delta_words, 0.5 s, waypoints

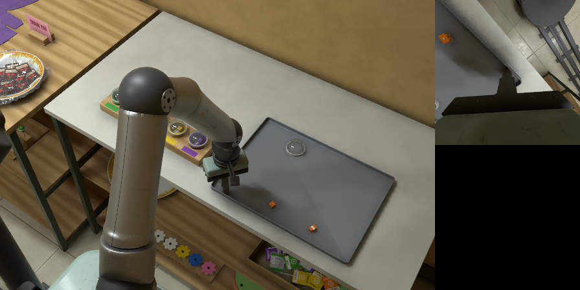R 30 1151 802, 0 100 0, -95 0 -30, 0. Base. Camera 1181, 1 77 64, 100 -1 0

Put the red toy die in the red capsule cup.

R right 5 down 3 away 20 tipaway 0 B500500500
